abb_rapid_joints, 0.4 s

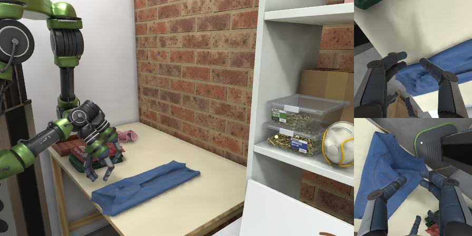R joints -54 -27 137 -35 -89 -122, 266 -75 97, 0 0 -100, -99 17 0, 26, tips 0 -22 145, 12 21 146, -12 21 146. L joints -54 -27 136 -35 -90 -122, 266 72 98, 0 0 -100, 98 18 0, 26, tips 0 22 146, 12 -21 147, -12 -21 147. Torso joints 653. Base. Camera 563 -990 587, 0 96 -27, 100 0 0
T_ROB_R: MoveAbsJ [-53.6,-27.5,136.6,-35.0,-88.9,-122.3], vmax, fine, tool0;
T_ROB_R: g_MoveTo 26.2;
T_ROB_R: Set_thumb [0.0,-22.2,145.3];
T_ROB_R: Set_index [11.5,21.2,146.5];
T_ROB_R: Set_middle [-11.5,20.9,146.4];
T_ROB_L: MoveAbsJ [-54.3,-27.0,136.4,-35.5,-89.7,-121.7], vmax, fine, tool0;
T_ROB_L: g_MoveTo 25.8;
T_ROB_L: Set_thumb [0.0,22.1,145.9];
T_ROB_L: Set_index [11.5,-20.7,146.7];
T_ROB_L: Set_middle [-11.5,-20.9,146.7];
Set_torso [652.8];
Set_base [0.0,0.0,0.0];

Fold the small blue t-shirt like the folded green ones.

T_ROB_R: MoveAbsJ [-53.2,-27.8,136.7,-34.8,-88.5,-122.5], vmax, fine, tool0;
T_ROB_R: g_MoveTo 26.3;
T_ROB_R: Set_thumb [0.0,-22.3,145.3];
T_ROB_R: Set_index [11.5,21.3,146.4];
T_ROB_R: Set_middle [-11.5,21.0,146.4];
T_ROB_L: MoveAbsJ [-54.5,-26.6,136.1,-35.6,-90.0,-121.7], vmax, fine, tool0;
T_ROB_L: Set_index [11.5,-20.8,146.6];
T_ROB_L: Set_middle [-11.5,-21.0,146.7];
Set_base [1.8,-22.3,3.6];
